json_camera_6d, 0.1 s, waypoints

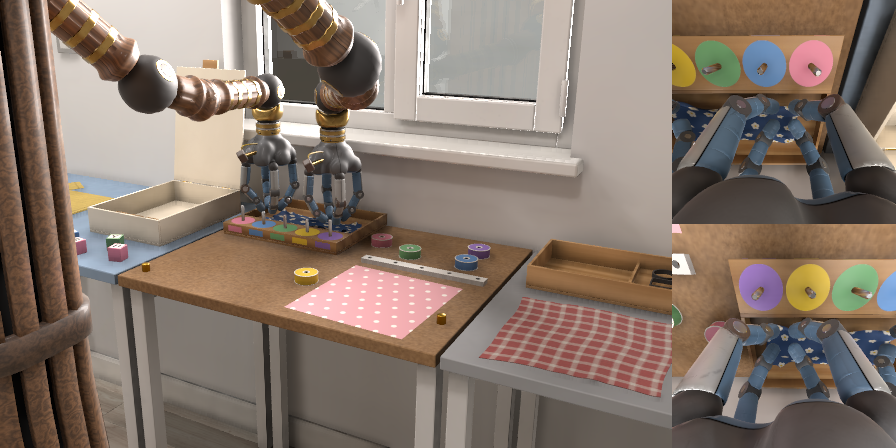R -6 -22 1714, 1 95 30, -26 -29 92, 25, tips 0 -22 179, 23 0 179, 0 23 178, -23 0 179. L -163 -49 1800, 1 95 30, -97 8 -25, 26, tips 0 23 179, 23 0 179, 0 -23 179, -23 0 179. Base. Camera 560, 0 -95 -30
{"right": {"position": [-0.006, -0.022, 1.714], "rotation": [-0.964, 0.090, -0.249, -0.264, -0.292, 0.919], "gripper": 0.025, "thumb": [0.000, -0.022, 0.179], "index": [0.023, 0.000, 0.179], "middle": [0.000, 0.023, 0.178], "ring": [-0.023, 0.000, 0.179]}, "left": {"position": [-0.163, -0.049, 1.800], "rotation": [0.259, 0.290, -0.921, -0.966, 0.084, -0.245], "gripper": 0.026, "thumb": [0.000, 0.023, 0.179], "index": [0.023, 0.000, 0.179], "middle": [0.000, -0.023, 0.179], "ring": [-0.023, 0.000, 0.179]}, "base": [0.000, 0.000, 0.000]}

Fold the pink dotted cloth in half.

{"right": {"position": [-0.008, -0.043, 1.702], "rotation": [-0.964, 0.095, -0.247, -0.264, -0.301, 0.917], "gripper": 0.044, "thumb": [0.000, -0.034, 0.179], "index": [0.034, 0.000, 0.179], "middle": [0.000, 0.034, 0.178], "ring": [-0.034, 0.000, 0.179]}, "left": {"position": [-0.165, -0.069, 1.789], "rotation": [0.259, 0.290, -0.921, -0.966, 0.084, -0.245], "gripper": 0.043, "thumb": [0.000, 0.034, 0.179], "index": [0.034, 0.000, 0.179], "middle": [0.000, -0.034, 0.179], "ring": [-0.034, 0.000, 0.179]}, "base": [0.000, 0.000, 0.000]}
